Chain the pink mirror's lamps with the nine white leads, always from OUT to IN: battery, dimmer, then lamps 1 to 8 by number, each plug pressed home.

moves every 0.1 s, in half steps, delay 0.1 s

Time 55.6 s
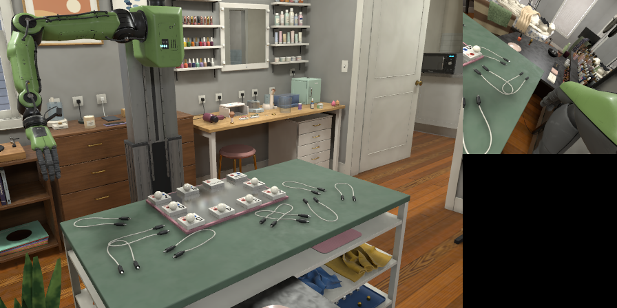C517 R358591518500600500558500419096t515488623i521606624m504606625r487607622e326487580

hold
Rm500498500
Ri498500500m500481499r500489501
Ri496500500m500456485r500458494
Ri495500500m502445462r502437467
Rm502460457r503450448
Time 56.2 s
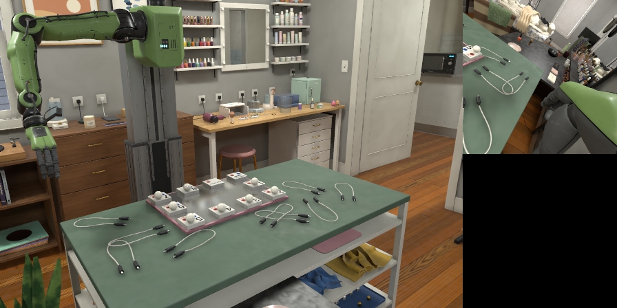C517 R358591518500600500558500419085t515488623i518605624m504571617r487576620e326487580

Ri498500500m502484470r502479458
Rm501496488r501497480
Rm500499494r500499493
Rt500501500i500499500m500500495r500500495
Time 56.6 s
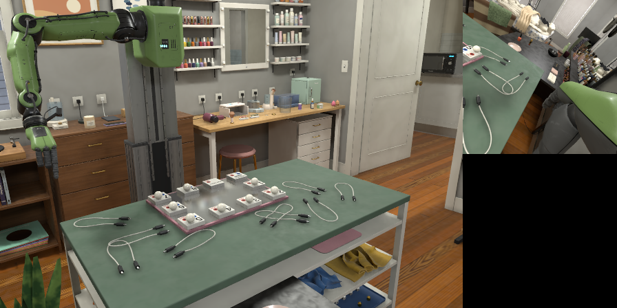C517 R358591518500600500558500419072t515488623i515605624m506544579r490540570e326487580

R500496497496492501500t500509501i500491501
R498490491490478500500t500514501i500488501
R497484487484468500500t500515501i500485501
R499482486482464500500t500513500i500486500
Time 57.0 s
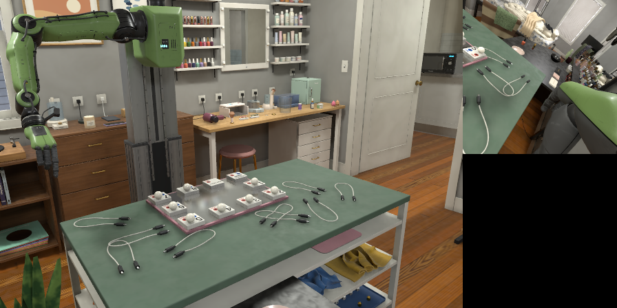C517 R358590517500600496566497425055t515499624i515594625m506544574r490540566e325487581

R499482486482466500500t500513500i500487500
R497482484480468501500t500513500i500488500
R496482485477468501500t500512500i500488500
R496482485474468500500t500510500i500488500
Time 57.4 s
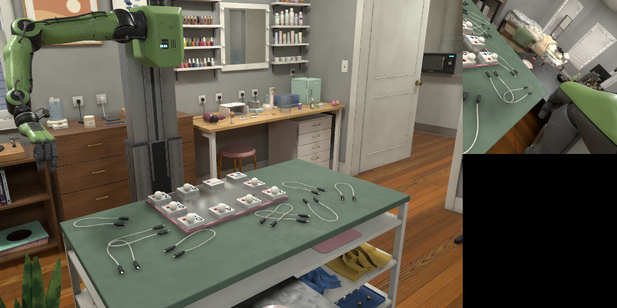C517 R357586513502598482582488444030t515515624i515577625m506544574r490540566e323490583

R493484485474470500500t500509500i500490500
R491486486473472502500t500508500i500496500
R491488489473474502500t500503500i500497500
R490490490471474503500t500499500i500499500
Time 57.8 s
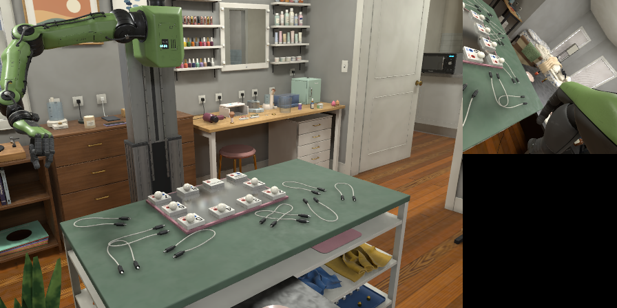C517 R356583510507593465592480465014t515526625i516567625m506544574r490540566e322495586

R487494490468476503500t500506498i500491498m500500499r500500499
R485498492467478504500t500501500i500499500m500500501r500501500
R483502496467480504500t500508498i500494498m500500499r500500499
R483502496467482504500t500498501i500503501m500500501r500500501
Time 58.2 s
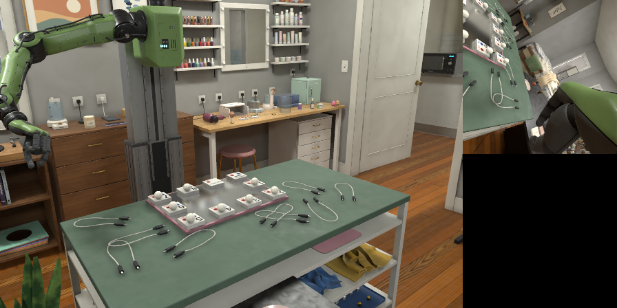C517 R353581507512584447596477486010t515529624i516563625m506544574r490540566e321500590

R482502494465482505500t500499501i499503501
R484504493465484508500
R485504494465486508500t500499500
R486504493464488509500
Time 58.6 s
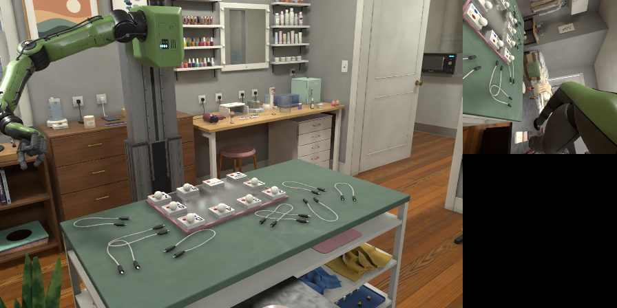C517 R350581505516569430598481503011t515528625i515565626m506544574r490540567e321508593

R485506492464490509500
R487506490464492509500
R488504492462492511500
R490504490463494512500
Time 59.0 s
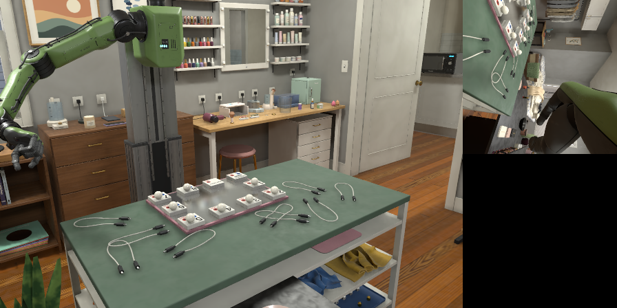C517 R347582503517550415598490514012t515528624i515565626m506544575r490540567e322515596

R492504494472496510500
hold
R499500498
hold
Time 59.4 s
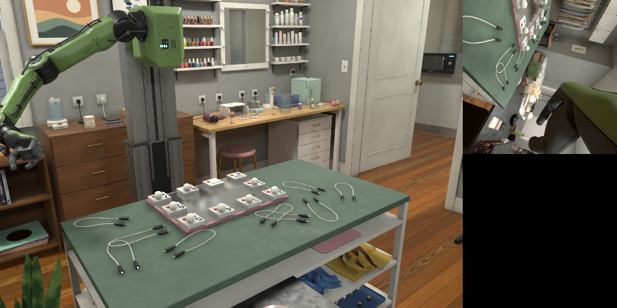C517 R345582502517537409598498518012t515528624i515565626m506544575r490540567e324520597

R500498500500500500500
R500504500
R500516500e500518500
R500534500e500534500
R500548500e501548502
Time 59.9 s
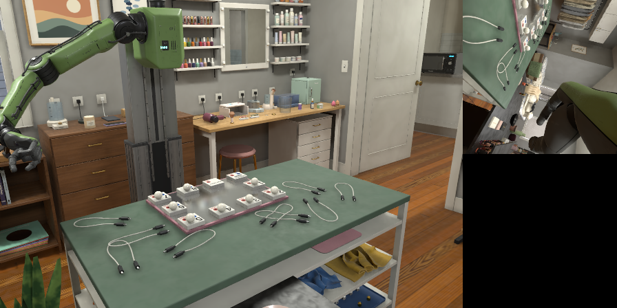C517 R345584502517537409598498518012t515528624i515565626m506544575r490540567e324521597

R502558499e503556503
R502556499e503554503
R502554499e501552502
R499550498e500548500
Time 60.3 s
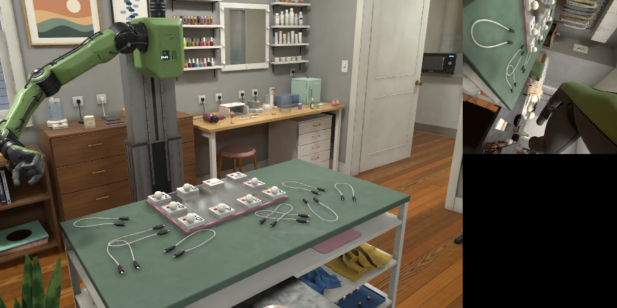C517 R345595502517537409599498517012t515528624i515565626m506544575r490540567e324532598

R499544498e499544498
R500530497e499534496
hold
hold
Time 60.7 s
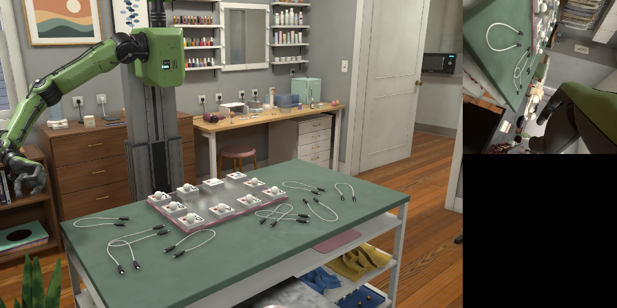C517 R345603501517537409598498518012t515528624i515565626m506544575r490540567e324541597

hold
R500500503
hold
hold
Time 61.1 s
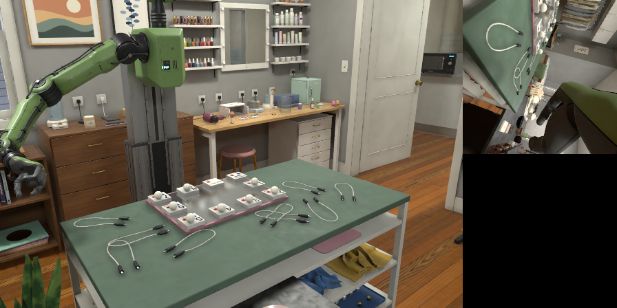C517 R345603502517537409598498518012t515528624i515565626m506544575r490540567e324541597

B500500504
B500500510
B500500518
B500500524
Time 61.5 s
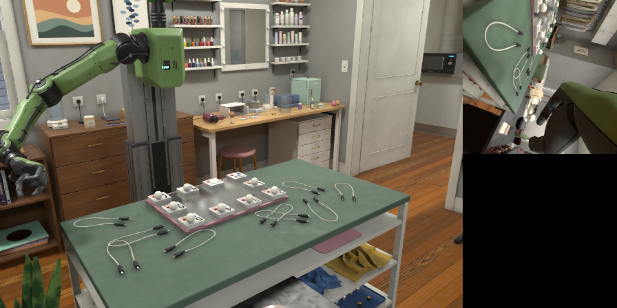C517 R348603501519537409598498519012t515528624i515565626m506544575r490540567e325541596

R504500499 B500500531
B500500537
B500500544
B500500550
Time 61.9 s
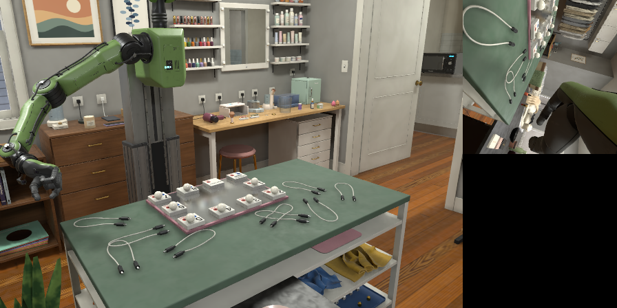C517 R365603495527537411596498528012t515528624i515565626m506544575r490540567e331541589

R503498500 B500500556
B500500561
B500500565
R501500502 B500500570
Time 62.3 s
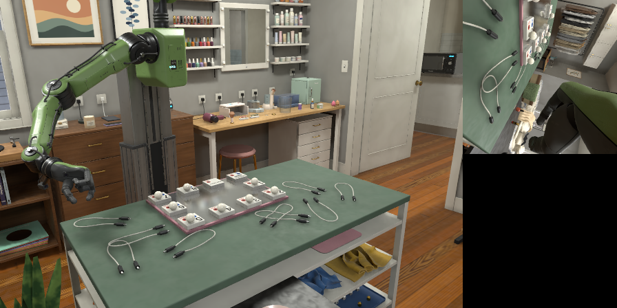C517 R395603489541537417590498544012t515528624i515565626m506544575r490540567e346541577

B500500575
B500500579
R503500500 B500500582
B500500585
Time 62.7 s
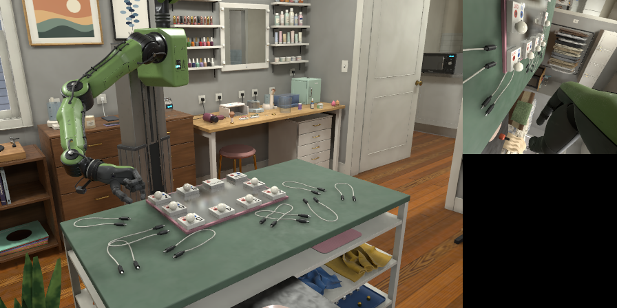C517 R434603489558537428578498562012t515528624i515565626m506544575r490540567e367541565

B500500587
B500500588
B500500589
B500500591
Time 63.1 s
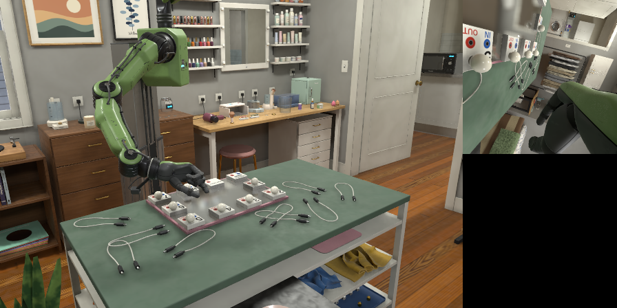C517 R479603499574537444561498579012t515528624i515565626m506544575r490540567e395541556

B500500591
B500500591
B500500589
B500500587
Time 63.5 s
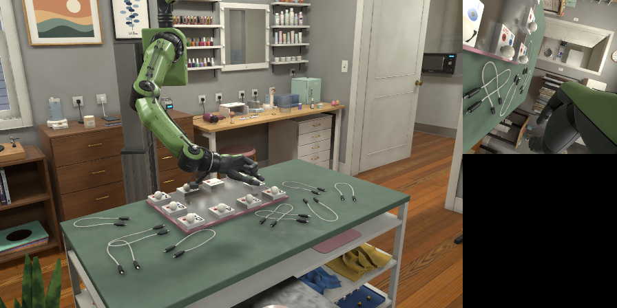C517 R522603522586537465539498592012t515528624i515565626m506544575r490540567e426541555

B500500585
B500500583
B500500580
B500500576
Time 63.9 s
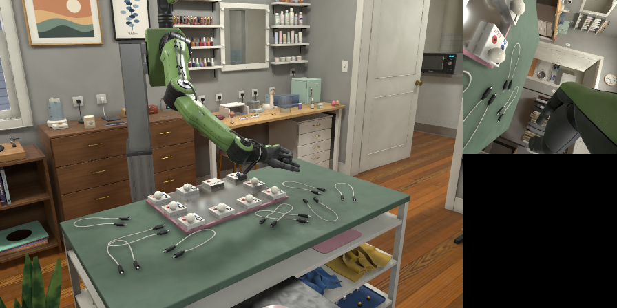C517 R555603552592537486515498599012t515528624i515565626m506544575r490540567e454541561

B500500571
B500500567
B500500562
B500500557
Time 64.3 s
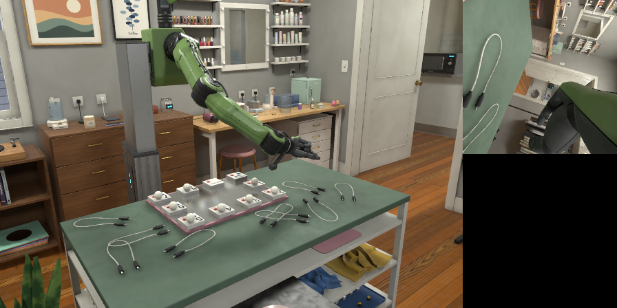C517 R577603582593537505495498600012t515528624i515565626m506544575r490540567e476541571

R499500498 B500500551
B500500545
B500500538
B500500532
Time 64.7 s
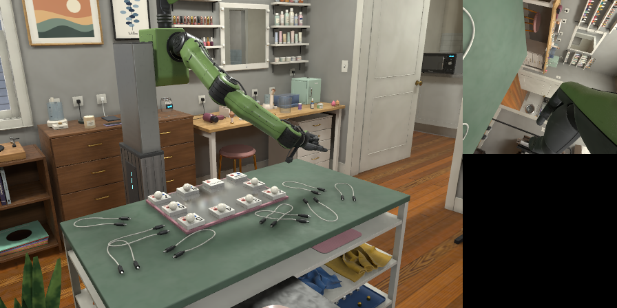C517 R588603606591537518481498598012t515528624i515565626m506544575r490540567e491541582

R499500498 B500500526
B500500519
R499500498 B500500512
hold
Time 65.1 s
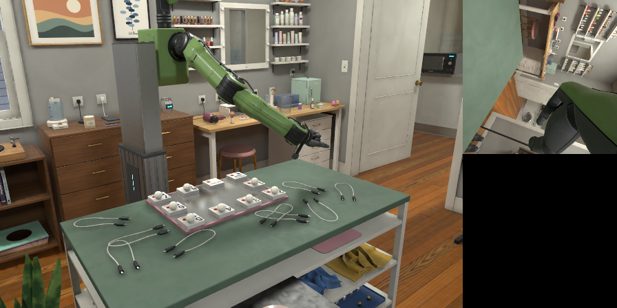C517 R592603618590537524475498597012t515528624i515565626m506544575r490540567e498541588

R499500498 B506500501
B515500499
R501500502 B527500499
B537500499
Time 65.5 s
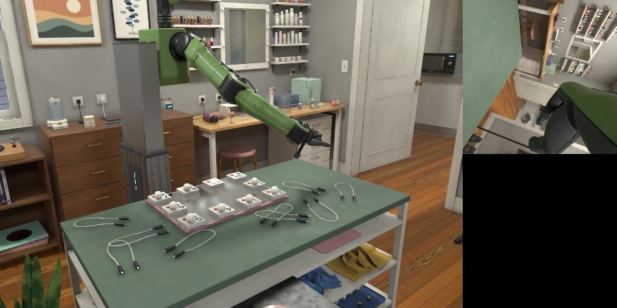C517 R594603620590537525474498597012t515528624i515565626m506544575r490540567e500541590

B547500500
B556500500
B562500500
B567500500
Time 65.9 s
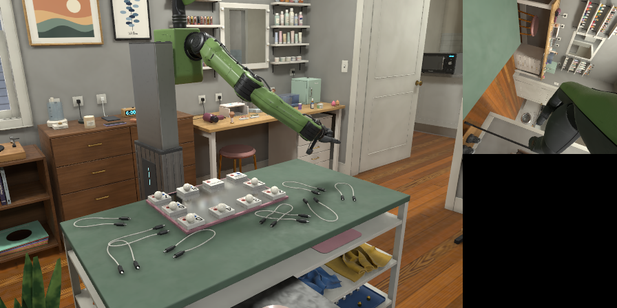C517 R610603633590537525474498597012t515528624i515565626m506544575r490540567e514541602

B570500500
B572500500
B571500500
B568500500
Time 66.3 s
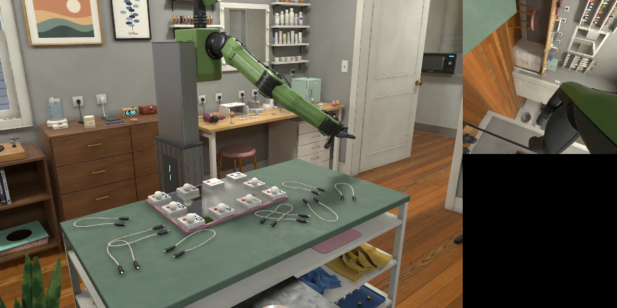C517 R632603652589537525474498597012t515528624i515565626m506544575r490540567e536541620

B563500500
B557500500
B549500500
B540500500
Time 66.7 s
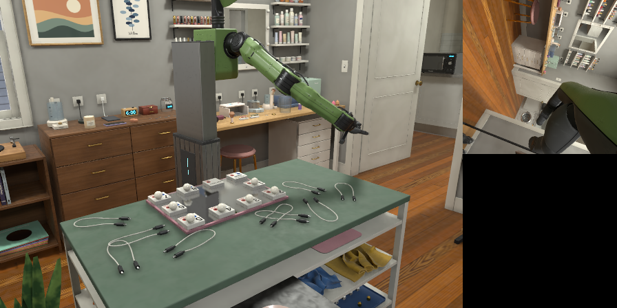C517 R652603669589537525474498597012t515528624i515565626m506544575r490540567e556541637

R497498497 B530500500
B519500500
B507500499
B501500492
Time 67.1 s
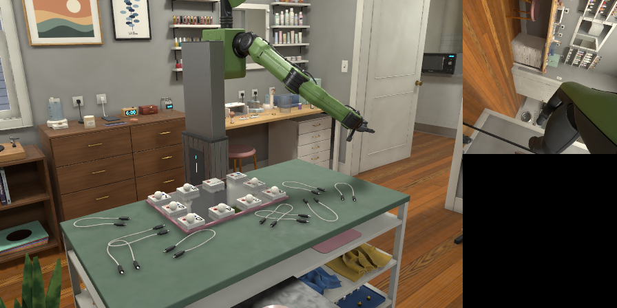C517 R660603676589537525474498597012t515528624i515565626m506544575r490540567e566541646

B499500480
R497500497 B500500465
B500500451
R500500497 B500500440
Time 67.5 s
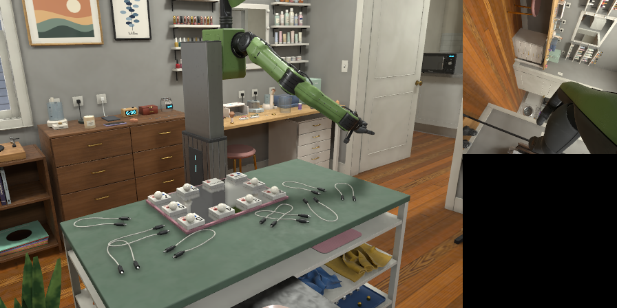C517 R656603663591537518481498598012t515528624i515565626m506544575r490540567e562541642

B500500431
R497498497 B500500425
B500500421
B500500420
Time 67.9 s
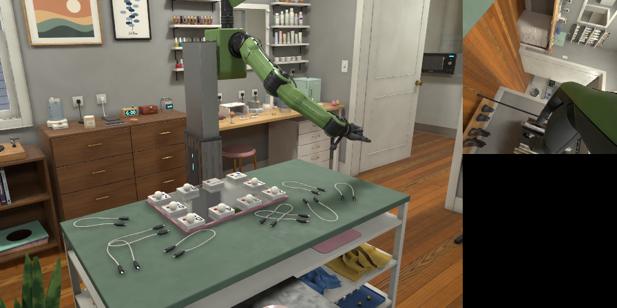C517 R639603630593537500501498600012t515528624i515565626m506544575r490540567e544541629

B500500422
B500500427
B500500435
B500500445
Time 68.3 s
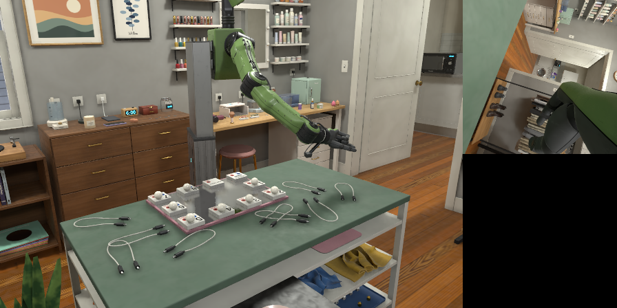C517 R613603599591537480522498597012t515528624i515565626m506544575r490540567e520541618

B500500456
R503500503 B500500470
B500500484
R504500505
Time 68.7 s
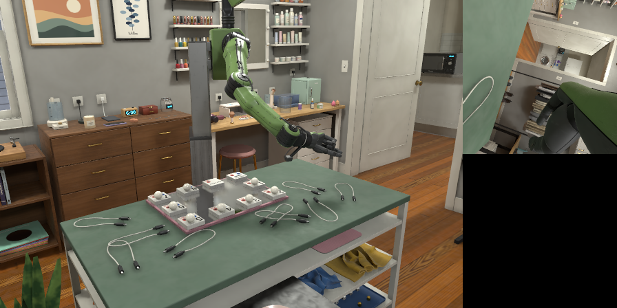C517 R597603585588537470533498594012t515528624i515565626m506544575r490540567e505541614

hold
hold
hold
hold
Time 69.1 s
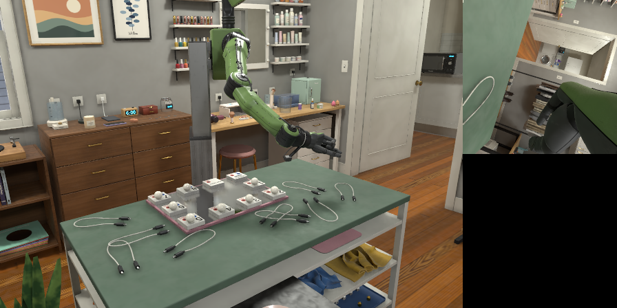C517 R597603585588537470533498594012t515528624i515565626m506544575r490540567e504541614

R482528507508506509500
R465558514515514518500
R456576516519522523500
R459576513517526520500
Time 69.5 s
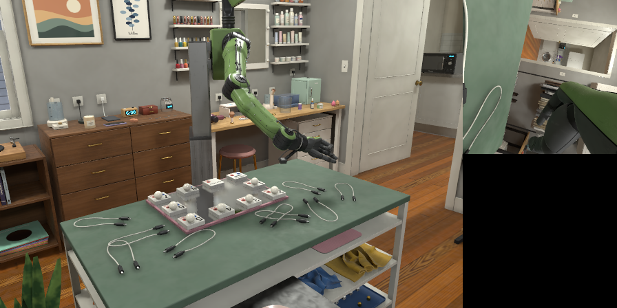C517 R593611586582546467540494592012t515528624i515565626m506544575r490540567e502542614

R466574510515528518500
R472568510513528515500
R479552509510522512500
R487534506506516508500
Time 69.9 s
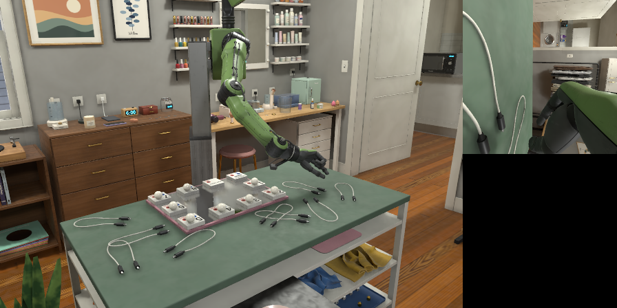C517 R586626588569559458557491581012t515528624i515565626m506544575r490540567e497548618

R493516504504508505500
hold
R500500500
hold
R500504500500502500500t500504500i500497500
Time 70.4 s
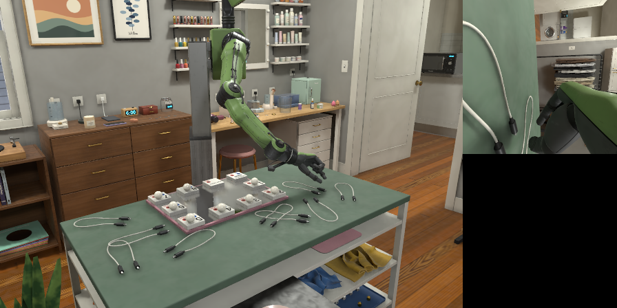C517 R584629589565562456562490578012t515528624i515565626m506544575r490540567e496551620

R500532503496510495500t500504499i500495499m500500499r500500499
R501560507492516494500t500503500i500497500m500500499
R500562510492516494500t500502500i500496499
R502542506495510497500t500506499i501493498m500500498r500500498
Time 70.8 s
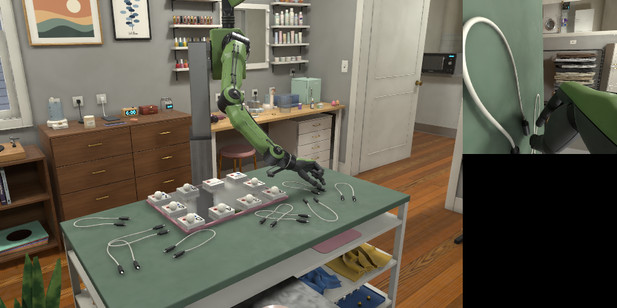C517 R584637589563559449567491574006t515531624i515562625m506544574r490540566e497557624

R501522502497506497500t500500501i500501500m500500501r500500501
Rr500500501
Ri499505501
Rt503503500i500498500
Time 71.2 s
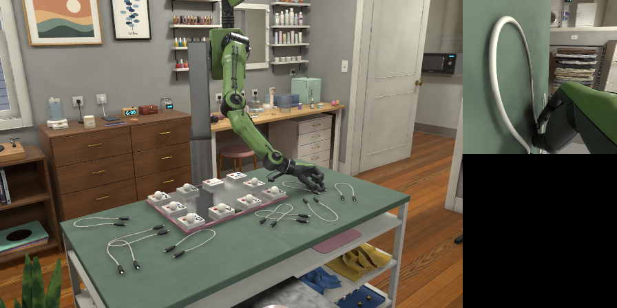C517 R584640590563556446569491571003t512534624i516561625m506544574r490540566e499563629

Rt504508498i501492498m500500497r500500497
Rt504512496i502487496
Rt504511496m500500497r500500497
Rt503509497m500500497r500500497
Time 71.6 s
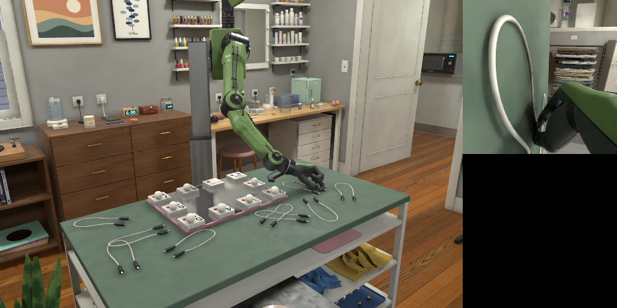C517 R585640590563556446569491572000t513537623i516559625m506544572r490540564e499563629

Rm500500497
Rm500500497r500500497
Rm500500497r500501497
hold
R495504497m500500497r500501497
hold
